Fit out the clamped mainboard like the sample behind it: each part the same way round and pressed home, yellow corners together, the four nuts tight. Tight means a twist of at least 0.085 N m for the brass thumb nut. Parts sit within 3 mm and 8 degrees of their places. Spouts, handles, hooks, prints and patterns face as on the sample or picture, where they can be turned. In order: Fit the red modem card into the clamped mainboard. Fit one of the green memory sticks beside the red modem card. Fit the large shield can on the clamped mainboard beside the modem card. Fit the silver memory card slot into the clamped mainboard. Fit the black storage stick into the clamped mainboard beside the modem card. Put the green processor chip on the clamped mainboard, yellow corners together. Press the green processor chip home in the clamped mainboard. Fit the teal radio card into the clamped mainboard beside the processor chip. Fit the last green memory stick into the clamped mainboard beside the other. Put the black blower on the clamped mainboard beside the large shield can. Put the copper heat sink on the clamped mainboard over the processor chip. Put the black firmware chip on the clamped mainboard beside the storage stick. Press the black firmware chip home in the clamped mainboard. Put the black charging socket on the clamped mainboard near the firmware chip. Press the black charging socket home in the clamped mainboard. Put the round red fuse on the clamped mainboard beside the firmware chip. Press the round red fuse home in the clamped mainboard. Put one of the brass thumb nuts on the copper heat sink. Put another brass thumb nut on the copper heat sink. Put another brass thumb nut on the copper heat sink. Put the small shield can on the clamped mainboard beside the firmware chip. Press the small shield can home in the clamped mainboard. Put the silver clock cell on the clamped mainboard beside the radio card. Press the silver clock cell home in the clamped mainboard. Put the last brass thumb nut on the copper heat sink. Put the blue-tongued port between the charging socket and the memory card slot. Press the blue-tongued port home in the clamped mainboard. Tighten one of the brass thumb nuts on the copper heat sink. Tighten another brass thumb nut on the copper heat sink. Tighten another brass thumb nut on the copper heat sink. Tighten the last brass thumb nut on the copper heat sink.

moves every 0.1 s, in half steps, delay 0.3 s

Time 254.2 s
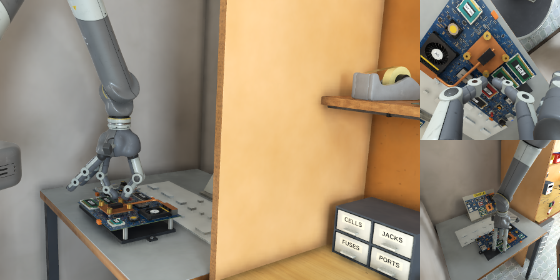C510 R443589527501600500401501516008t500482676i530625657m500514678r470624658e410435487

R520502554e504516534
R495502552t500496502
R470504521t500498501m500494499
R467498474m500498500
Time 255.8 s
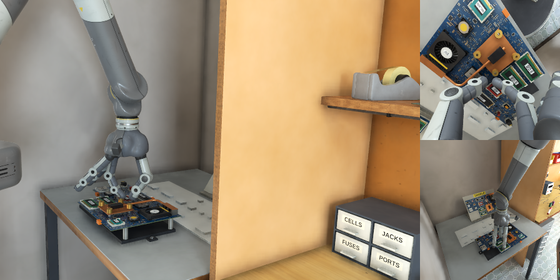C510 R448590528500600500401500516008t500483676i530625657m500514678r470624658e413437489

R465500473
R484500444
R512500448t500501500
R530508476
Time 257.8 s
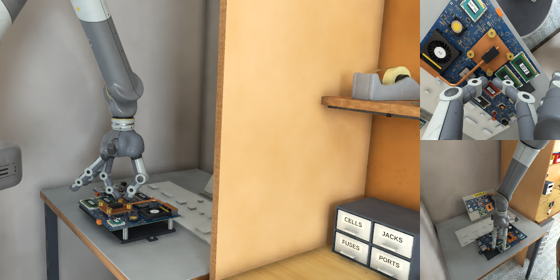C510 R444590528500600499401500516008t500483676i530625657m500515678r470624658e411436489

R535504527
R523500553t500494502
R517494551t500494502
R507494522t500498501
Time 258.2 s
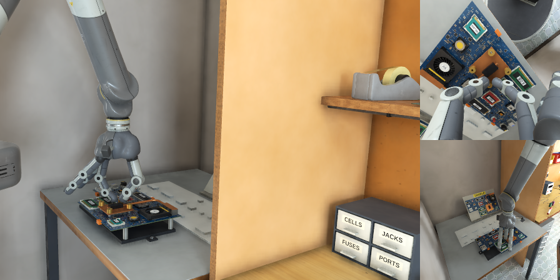C510 R445589520500600500401500516003t500488674i530625657m500514678r470624658e412434484

R501488503m500499500
hold
R500500500
hold
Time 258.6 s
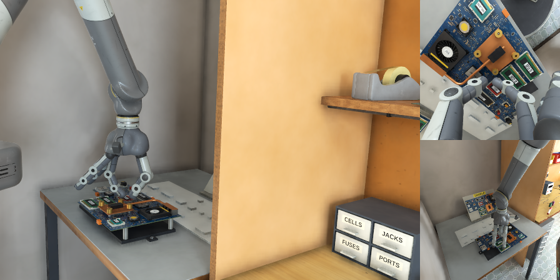C510 R448588528500600499401500516008t500483676i530625657m500515678r470624658e413436487

R499498497t500505499m500496500
R492494490t500506499
R486492484t500506500m500495500
R483496482t500505500m500495500
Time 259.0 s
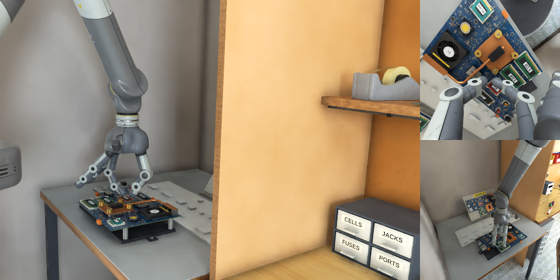C510 R448588528500600500401500516008t500483676i530625657m500514678r470624658e412436487

R483504482t500501500m500498500
R490510489t500503499i500497502m500495498r500498501
R498510496t500503499i500495504m500494498r500496503
R500512500i500493506r500496504
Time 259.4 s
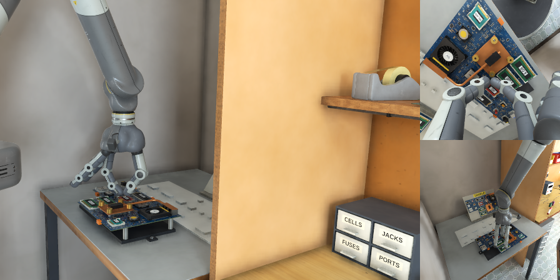C510 R445586525500600500401500516000t500488676i530625657m500510678r470624658e410434485

R500516500i500493506r500498501
R500520500i500492506
R500528500500508500500i500495504r500499500
R500528500500546500500t500503499i500497502r500494504e497514531
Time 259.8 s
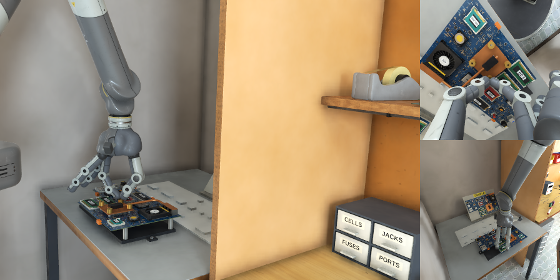C510 R444589524500600500401500516000t500489676i530620661m500509678r470617664e411435485

R500528500499586502500i500497502e487514539
R502528501499604502500i500499501
R502528501499608502500i500498501
R502526501499610502500
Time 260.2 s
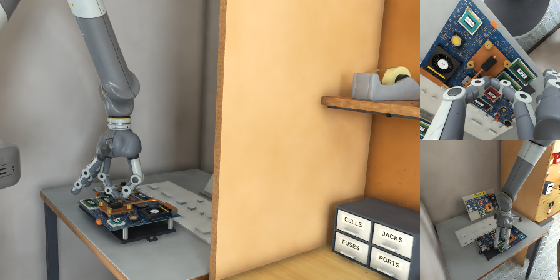C510 R444589524501600501405500530000t500490675i530614666m500509677r470616664e410435487

R502526501499608502500i500500499
R503528499497608501500i500499500
R498528499499608502500e477522547
R496526500500610500500e475522546
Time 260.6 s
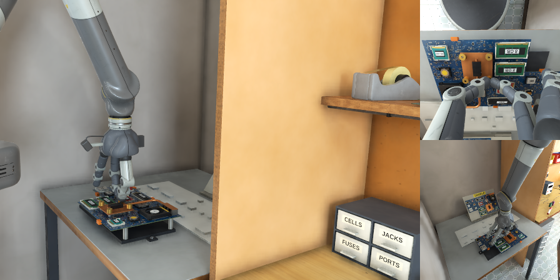C510 R444589524500600501455500589000t500489675i530611668m500509677r470611667e404435492

R494526501500610500500e477522542
R493524503499608502500e478522541
R492524505501600503500e477524540
R493524507502562501500e488518530
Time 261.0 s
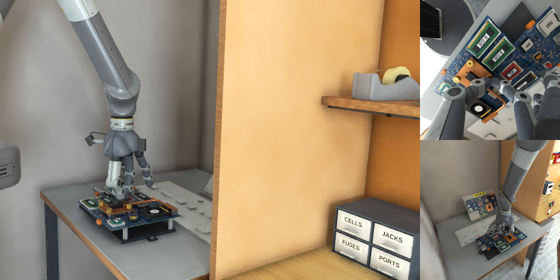C510 R446589523501600500535500594000t500491674i530610668m500510678r470611667e398437499

R493522510500522500500e501512517
Re507510512
hold
R494522513503508499500
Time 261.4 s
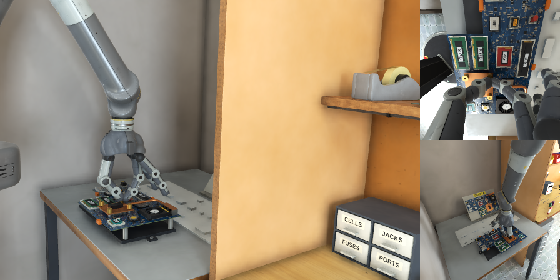C510 R446590522500600500586500552000t500493673i530610668m500510679r470611667e392440504

R495522511503546499500
R495522511501586498500
R496522514500606500500
R497522515501610498500e463536550
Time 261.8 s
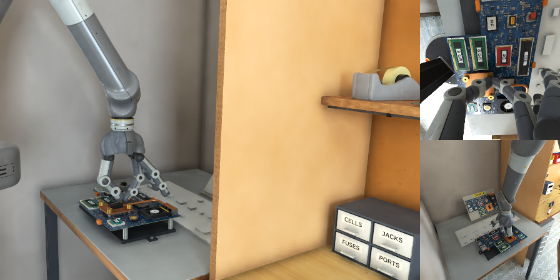C510 R446590522500600499588500548000t500493673i530610668m500510679r470611667e392440504

R501522517501610498500e457540551
R505520518501610498500e457544551
R507520514499610497500
R507522512499602497500
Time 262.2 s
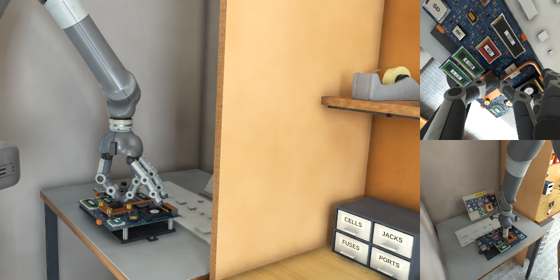C510 R444590521499600499598501478000t500493673i530610668m500509678r470611667e385444510

R506524506499564497500
R504526501
R503526499498508499500
hold
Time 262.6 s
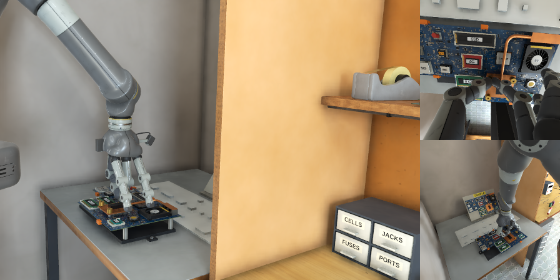C510 R444589523499600500553501415000t500493673i530610668m500512679r470611667e375451518

hold
R501514498i500501500
R501502498t500497502i500504498m500494497r500503498
R501494498t500493503i500509493m500499498r500509493
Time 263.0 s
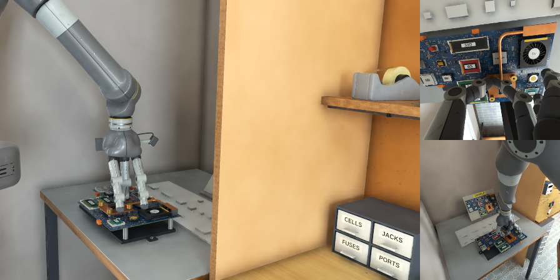C510 R445589523500600501545501411000t500493673i530610668m500513680r470611667e374452519

R500488500500498500500t500491502i500513490m500503499r500512491
R500476500500482500500r500511491
R498470499500460500500
R491468496500430500500
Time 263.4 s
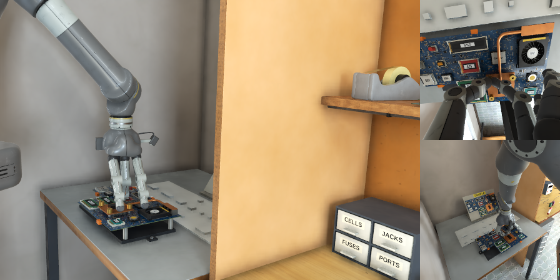C510 R445589523500600500544500410000t500491674i530614666m500511679r470613666e373451518

R484470492500406500500
R479476489500398500500
R474484485498396499500
R471494486498396499500
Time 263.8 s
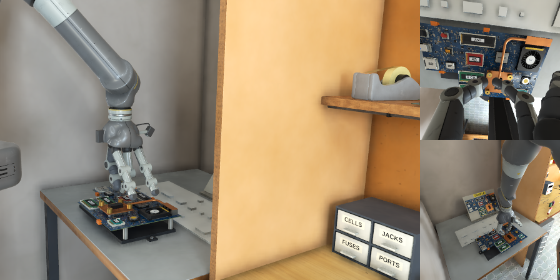C510 R444583523500600500570500428007t500484676i530625657m500514678r470624657e374444511

R469502485499396502500
R471508486499396502500e524480463
R473512487500396500500e520486473
R473518487500396500500
